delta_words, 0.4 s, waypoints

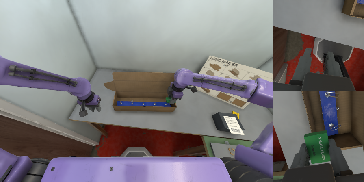R 233 525 326, 1 100 -1, 2 1 100, 38. L -244 505 247, 0 100 0, 100 0 -3, 28. Base. Head 0 53. Camera 687, 0 80 61, 100 0 0

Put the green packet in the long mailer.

R left 30 down 71 away 36 tipaway 1 ccw 4 close 10 L away 1 tipaway 0 B500500500
